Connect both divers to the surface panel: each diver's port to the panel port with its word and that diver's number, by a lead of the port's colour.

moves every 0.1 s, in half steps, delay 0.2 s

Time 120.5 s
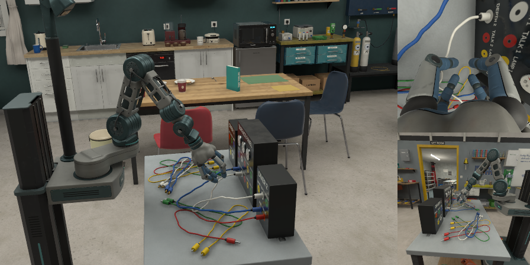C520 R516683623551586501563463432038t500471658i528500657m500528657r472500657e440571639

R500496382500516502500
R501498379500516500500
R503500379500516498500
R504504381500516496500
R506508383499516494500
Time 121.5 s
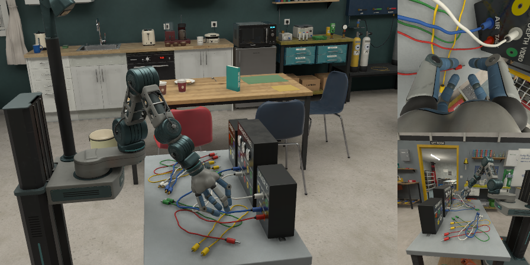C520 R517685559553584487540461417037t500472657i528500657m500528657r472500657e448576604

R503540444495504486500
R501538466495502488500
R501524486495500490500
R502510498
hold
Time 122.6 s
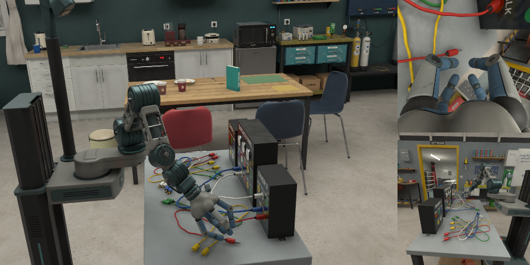C520 R519695542563575481530453417037t500472657i528500657m500528657r472500657e451588585

R520536526494502480500
R513540515497502486500
R505536508
R502526502
R500518500
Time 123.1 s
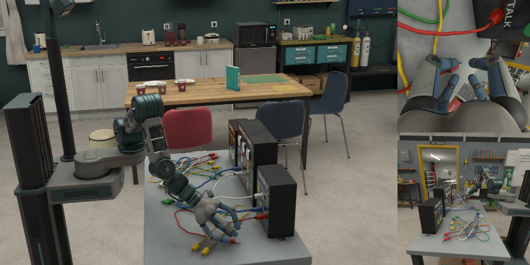C520 R524702548573564476521446419037t500472657i528500657m500528657r472500657e454595582

R500508500
R498506500t500505500i495500500m500494500r505500500
R496508500t500511500i489500500m500488500r511500500
R496508500t500511500i489500500m500488500
R496506502t500500499i498500499m500497498r502500499
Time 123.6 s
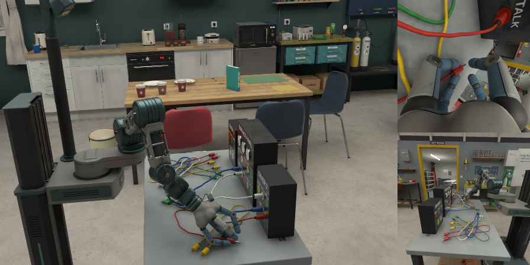C520 R524705548573564476521446419031t500475657i527500657m500526658r475500657e455599580

R498508502t500505495i493500494m500493494r510500493
R498510502t500511492i487500490m500487490r518500488
R498510502t500514493i482500490m500482490r522500488
Rt500514494m500487493
Ri491500496m500492496r521500490
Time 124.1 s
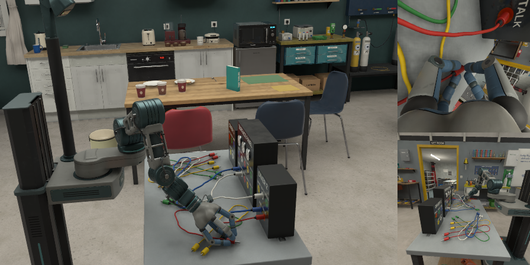C520 R523706548573564476521446419013t500479656i512500651m500511651r479500656e455600579

Ri492500496
hold
hold
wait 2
R498494502503500506500t500515493i490500494m500490494r523500488
R498478504505500512500i489500494
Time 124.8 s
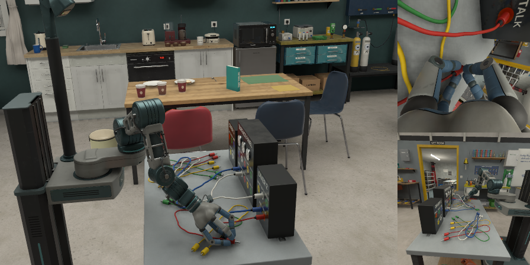C520 R523706548573564476521446419011t500479656i511500651m500509651r479500656e455600579

R497454510505500516500t500513494i492500496m500493496r520500490
R492438519506500518500t500511495i495500497m500495497r518500491
R485426531508498519500t500510496i497500499m500497499r515500493
R478420548508496521500t500511495i495500497m500495497r518500491
R474418565506494522500t500513494i492500496m500492496r521500490
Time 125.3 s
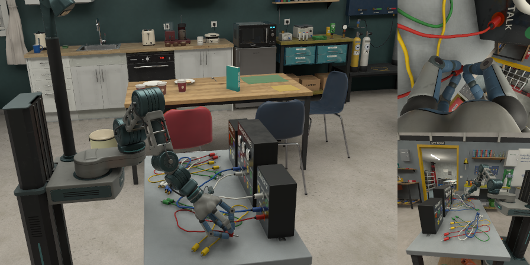C520 R522698550566572479526451417011t500479656i510500651m500509651r478500656e454589588

R471422581504490520500t500515493i489500494m500490494r523500488
R470432593504486518500t500516492i489500493m500489493r524500487
R471444599503484516500
R475460607503482512500
R480474614501480508500
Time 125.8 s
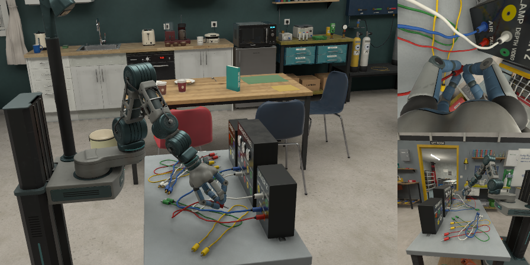C520 R515679569554583487540461417011t500479656i510500652m500509651r479500656e444573612

R486488618501480506500
R491502619500480502500t500513494i493500496m500493496r521500490
R500516616500480498500t500511495i495500497m500495497r518500491
R506526614502480496500t500506497i502500501m500502501r511500495e497506538
R516538609501480494500t500506498e511514533
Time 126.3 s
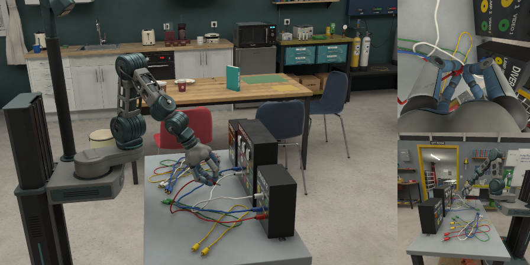C520 R510673598550586496556464425011t500479656i510500651m500509651r479500656e434568631

R523546604501482488500
R535554597500486482500t500508497i499500500m500499500r512500495
R544558586502490478500t500510495i496500498m500496498r514500493
R549554572504492474500t500512495i493500497m500494497r517500492
R551546556505496471500t500513494i491500495m500492495r520500490
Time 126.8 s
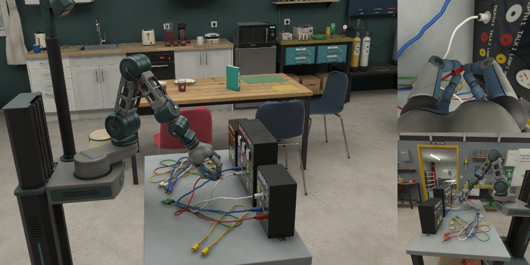C520 R514682625556583504564460435014t500478657i513500653m500511652r478500657e439572638

R547534532506498473500t500514493i490500494m500490494r522500488
R540520517504500476500t500516492i488500493m500489493r524500487
R531508505i489500493
R524500500501500494500
R516498499t500510496i496500498m500496498r517500492
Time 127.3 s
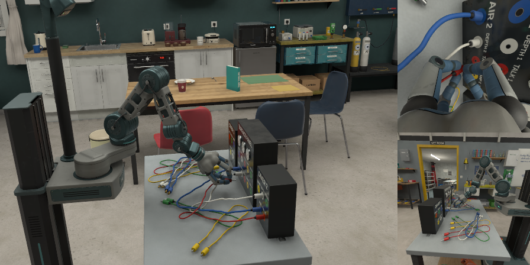C520 R527694640573568510557448436011t500479656i511500652m500509651r478500657e456584635

R510500499t500506498i502500501m500502501r511500495
hold
R502500500r511500495
hold
hold
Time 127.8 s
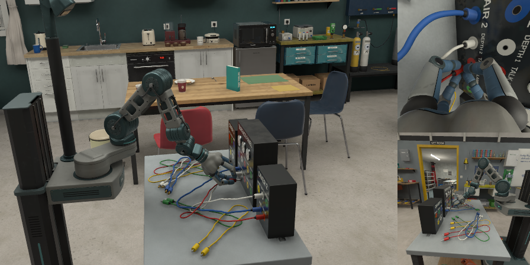C520 R532694641576564510554446436013t500478657i512500653m500511652r478500657e458585635

hold
R512498503500502498500t500511495i494500497m500494497r517500492
R522496504500504498500t500514493i490500495m500491495r520500490
R522498504i490500494m500491495r521500489
R514498503
R510498499i492500495
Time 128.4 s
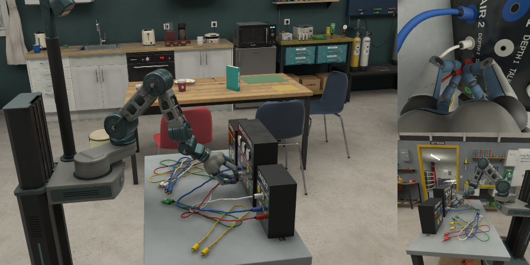C520 R535694641577564509553446435011t500479656i511500652m500509652r478500657e459586636

R510498501498502502500
R510498501499502506500
R510496501499500506500t500514493i490500494m500490494r523500488
Rt500513494i492500495m500493495r521500489
Rt500514493i490500494m500491494r523500487
